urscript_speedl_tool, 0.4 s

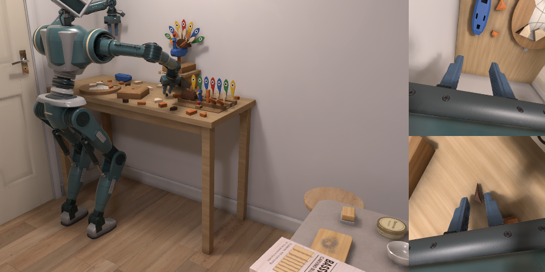R -225 612 2344, -27 85 46, 87 1 50, 26. L -618 324 2779, 0 100 -1, -56 -1 -83, 45. Base. Camera 643, 0 36 93, 100 0 0

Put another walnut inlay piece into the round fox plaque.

speedl(in_tool([-0.001, -0.001, 0.030, 0.00, 0.00, 0.00]), a=5) # right
rq_move(194) # right
speedl(in_tool([0.000, 0.000, 0.000, 0.00, 0.00, 0.00]), a=5) # left
rq_move(151) # left
set_base([0.000, 0.000, 0.000])
